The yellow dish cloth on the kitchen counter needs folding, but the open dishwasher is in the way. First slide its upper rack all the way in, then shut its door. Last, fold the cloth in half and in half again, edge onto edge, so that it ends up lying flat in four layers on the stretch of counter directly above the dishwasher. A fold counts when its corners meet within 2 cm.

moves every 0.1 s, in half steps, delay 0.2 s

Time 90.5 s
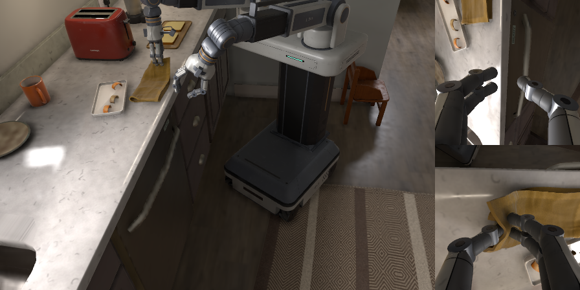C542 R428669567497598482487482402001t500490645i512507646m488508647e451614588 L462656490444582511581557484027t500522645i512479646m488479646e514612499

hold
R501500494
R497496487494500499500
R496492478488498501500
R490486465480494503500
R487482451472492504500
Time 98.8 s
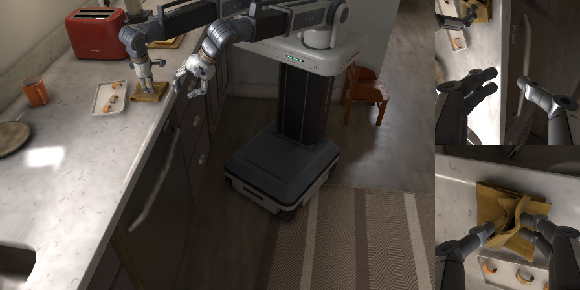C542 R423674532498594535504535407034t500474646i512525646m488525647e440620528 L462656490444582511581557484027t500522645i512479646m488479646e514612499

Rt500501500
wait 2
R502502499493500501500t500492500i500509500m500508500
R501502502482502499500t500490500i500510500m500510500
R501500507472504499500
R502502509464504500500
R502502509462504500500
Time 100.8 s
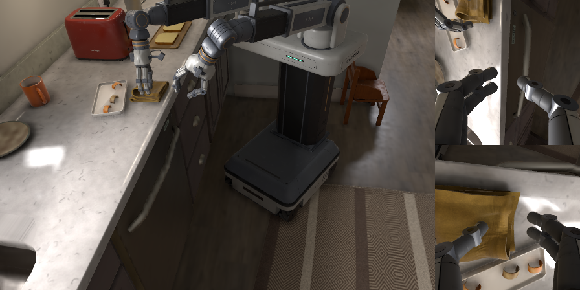C542 R420675525498596472494472404053t500464646i512535647m488535647e440620556 L462656490444582511581557484027t500522645i512479646m488479646e514612499

R493488455
R494478464
R500468477
R507456502
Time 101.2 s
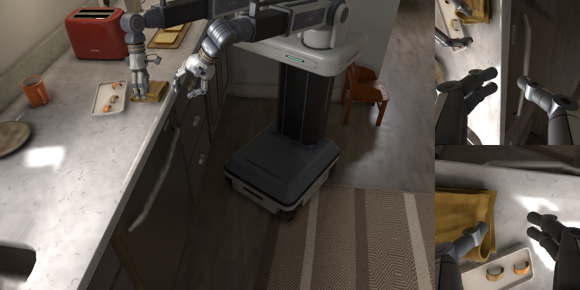C542 R418672516498596473494473404053t500464646i512535647m488535647e438617548 L462656490444582511581557484027t500522645i512479646m488479646e514612499

R510452525
R508460529
R508474519
R503488508
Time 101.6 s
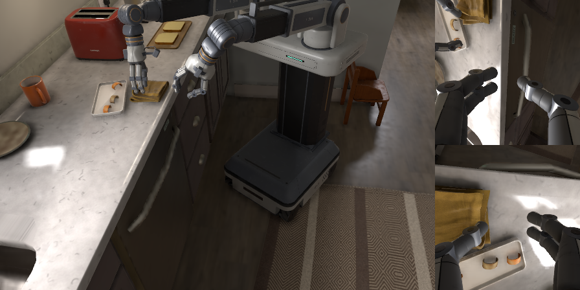C542 R419663519498596472494472404053t500464646i512535647m488535647e439609551 L462656490444582511581557484027t500522645i512479646m488479646e514612499

hold
hold
hold
hold
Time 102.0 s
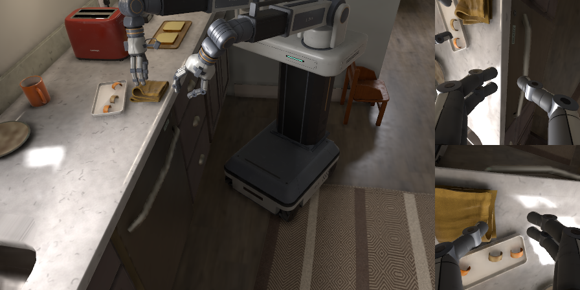C542 R420660521498596472494472404053t500464646i512535647m488535647e440607552 L462656490444582511581557484027t500522645i512479646m488479646e514612499

R493506508504502499500t500504500i500496500m500496500
R485512519512504499500t500505500i500495500m500495500
R473518534519506498500t500505500i500495500m500495500
R466524544524508499500t500505500i500495500m500495500
R466528547526508497500t500505500i500495500m500495500
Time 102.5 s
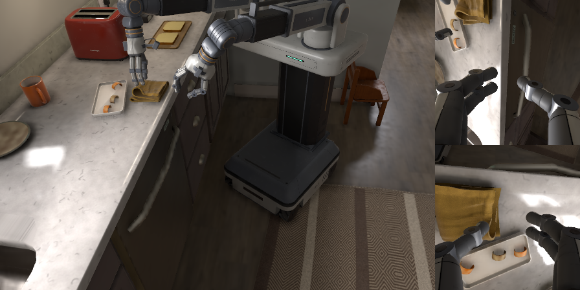C542 R418662524498597478492478403047t500468646i512531647m488532647e437608552 L462656490444582511581557484027t500522645i512479646m488479646e514612499

R469528542523508497500t500502500i500499500m500499500
R479532529517506499500t500507498i500495499m500495499
R490536516512502499500t500503500i500498500m500498500
R497536505t500507498i500495499m500495499
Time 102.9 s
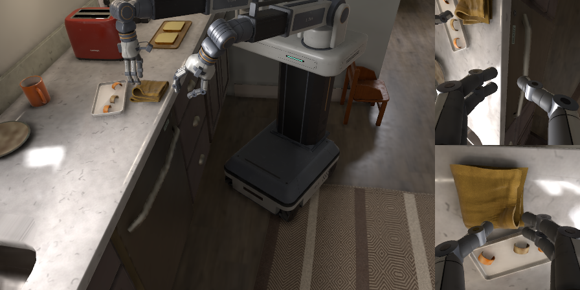C542 R411667535499600494486494401038t500472646i512527647m488528647e430612552 L462656490444582511581557484027t500522645i512479646m488479646e514612499

R497536500t500498501i500500501m500500501
R500538497
R499536496
R499528496i500501500
